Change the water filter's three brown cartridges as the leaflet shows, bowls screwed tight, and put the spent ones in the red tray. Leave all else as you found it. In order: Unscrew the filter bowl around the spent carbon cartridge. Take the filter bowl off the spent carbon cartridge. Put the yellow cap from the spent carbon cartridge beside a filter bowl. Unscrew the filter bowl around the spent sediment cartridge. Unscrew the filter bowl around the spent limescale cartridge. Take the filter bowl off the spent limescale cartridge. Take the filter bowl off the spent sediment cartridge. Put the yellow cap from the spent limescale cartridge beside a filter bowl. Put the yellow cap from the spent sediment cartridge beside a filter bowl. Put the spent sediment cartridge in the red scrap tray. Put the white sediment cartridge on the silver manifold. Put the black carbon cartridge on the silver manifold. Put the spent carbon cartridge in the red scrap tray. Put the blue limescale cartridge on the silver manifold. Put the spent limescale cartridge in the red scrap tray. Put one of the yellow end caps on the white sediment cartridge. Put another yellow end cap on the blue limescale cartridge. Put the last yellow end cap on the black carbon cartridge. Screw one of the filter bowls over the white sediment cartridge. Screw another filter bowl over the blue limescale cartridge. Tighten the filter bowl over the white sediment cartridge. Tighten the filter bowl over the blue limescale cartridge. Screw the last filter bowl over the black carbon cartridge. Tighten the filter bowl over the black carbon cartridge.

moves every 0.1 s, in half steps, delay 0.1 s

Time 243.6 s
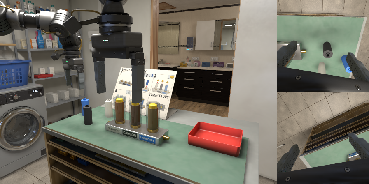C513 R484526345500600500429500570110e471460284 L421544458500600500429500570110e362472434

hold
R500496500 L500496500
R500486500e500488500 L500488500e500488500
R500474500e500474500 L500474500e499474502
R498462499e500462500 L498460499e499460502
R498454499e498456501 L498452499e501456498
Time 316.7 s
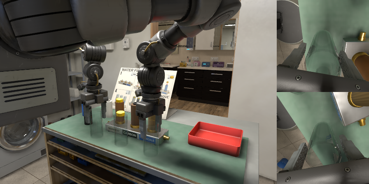C513 R506579406500600499571500571072e541474372 L447579444500600500571500570072e422477488

R498470499 L498470499
R500438500 L500438500e489440495
R499408502 L501408502e479412492
R500394508500500500478 L507394504500500500478
R504402538 L532402521
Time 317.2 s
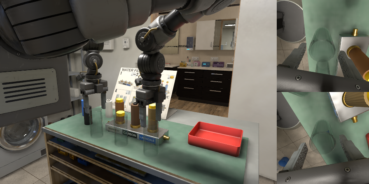C513 R506562407501600500571500571072e540461368 L448562444500600500571500570072e418461487

R507426572e466448520 L562426540500500500500
R514462601e458476549 L586462557
R518486615e453498564 L596488566
R516500602e458510561 L586500559
R510502577 L565500543
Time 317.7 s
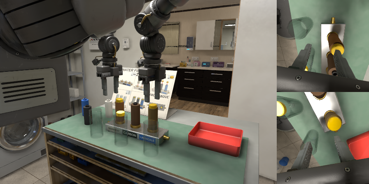C513 R509552431500600499571501571050e530455379 L468552457499600499571501570050e419456484

R504500538 L533500522
R501498511 L511500505
hold
R500500500
hold
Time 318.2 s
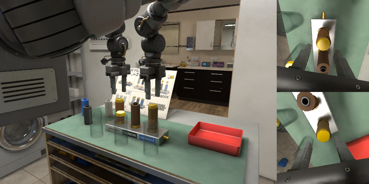C513 R510552436500600499571500571050e527456383 L472552460500600500571500570050e421456483

hold
R500502500 L499502502
R500502500
hold
hold
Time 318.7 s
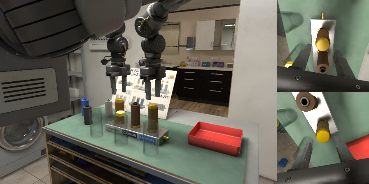C513 R510552436500600500571500571050e527456383 L472552460500600500571500570050e421457483

R500522500 L500522500
R500542500 L500542500
R500548500 L500548500
R501538502 L501538502
R500522500 L500522500
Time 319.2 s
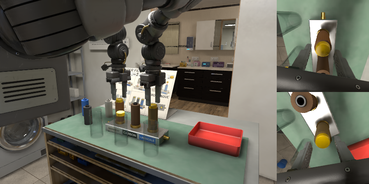C513 R510561437500600499571500571050e528462385 L472561461500600500571500570050e423463484

hold
hold
R500500500500500500474 L500498500500500500473
hold
hold
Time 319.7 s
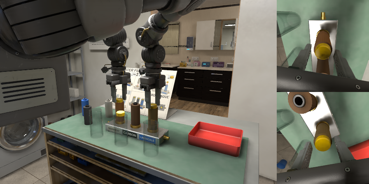C513 R510562437500600499571500571044e528463385 L472562461500600500571500570048e423464484

hold
hold
L499500498
hold
hold
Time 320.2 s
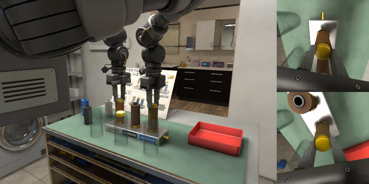C513 R510562437500600499571500571032e528463385 L472562460500600500571500570033e423464484

hold
R499478498 L498478499e495480496
R498458493 L495458496e489464495
R496454470 L476456483
R491468444 L453470468
R489484418 L432484454
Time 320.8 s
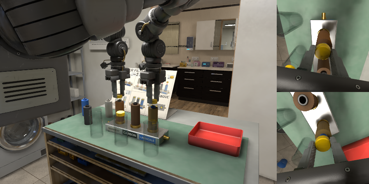C513 R510555433501600500571500571032e530457380 L469555458500600500571500570033e419457484

R487496403 L421494447
R486504401e537490440 L416504444e481490507
R487510409e531494448 L423510448
R490524437e522510471 L446524462
R495534465e515522492 L470534479
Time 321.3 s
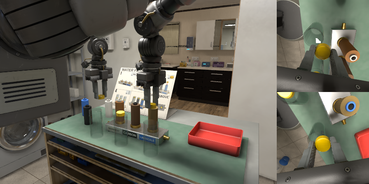C513 R507555409501600500571500571032e539456366 L449555445500600500571499570033e416456486

R499526489 L491528495
L498512501
R500502500
hold
hold
